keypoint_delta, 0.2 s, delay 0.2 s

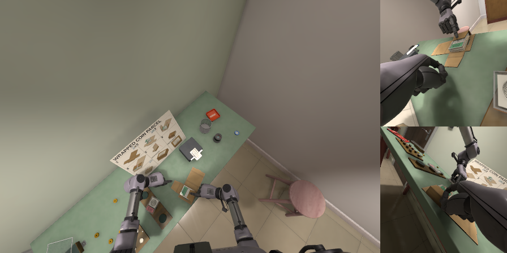R 66 966 -57, -35 93 4, -93 -36 12, 0, tips 33 78 94, 27 111 121, 5 40 64, -11 38 58, -27 36 55. L -191 956 7, 12 99 -2, -95 10 -29, 0, tips 33 -78 95, 26 -107 124, 5 -40 64, -11 -37 59, -27 -36 55. Base. Camera 1834, 0 91 41, 100 0 0

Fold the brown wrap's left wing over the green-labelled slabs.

R500503499504500500504501500t500499500i499487504m500500500r500500500l500500500 L507523498499500500499500500t501500500i501496498m500500501r500500500l500500500
